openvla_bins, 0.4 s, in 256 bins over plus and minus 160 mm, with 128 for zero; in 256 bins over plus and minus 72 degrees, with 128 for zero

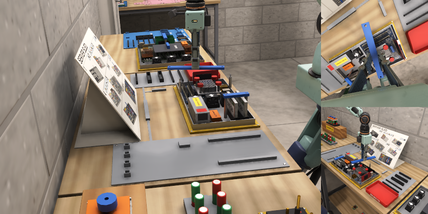R 124 -158 1290, 4 92 40, 15 -40 90, 21. Base. Camera 511, -6 -92 -40

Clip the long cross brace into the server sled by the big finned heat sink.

153 140 147 126 107 120 20 128 128 128
